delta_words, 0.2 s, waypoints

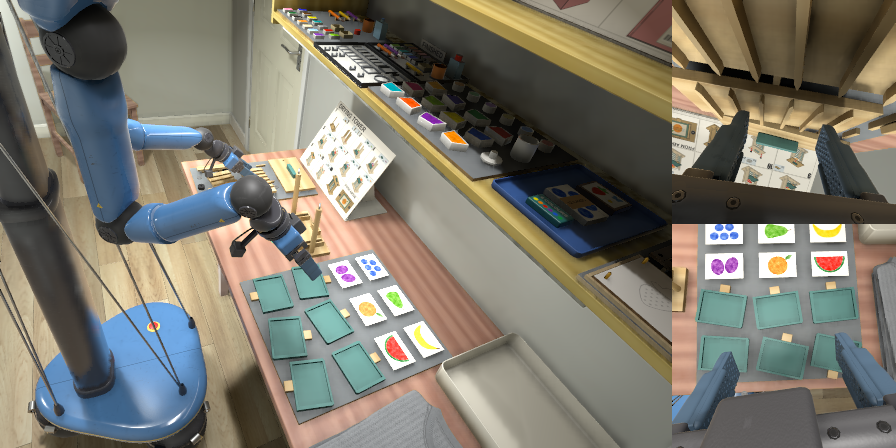R 35 654 647, 49 85 21, 56 -12 -82, 94. L -170 900 1304, 70 66 27, -43 9 90, 64. Base. Camera 954, 11 64 76, 99 -17 0

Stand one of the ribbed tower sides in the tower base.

R right 0 L down 10 away 1 tipnear 1 tipleft 1 B500500500
